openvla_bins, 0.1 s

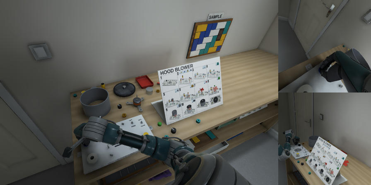R -248 232 622, -4 74 67, -79 -43 43, 2, tips 15 39 124, 23 56 125, 7 56 125, -10 40 66, -21 39 60. Base. Head -46 40. Camera 1493, 0 -76 -64

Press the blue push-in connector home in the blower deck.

128 129 129 128 128 128 17 128 128 128 128 128 128 128 128 128 128 128 128 128 128 128 128 128 128 128 128
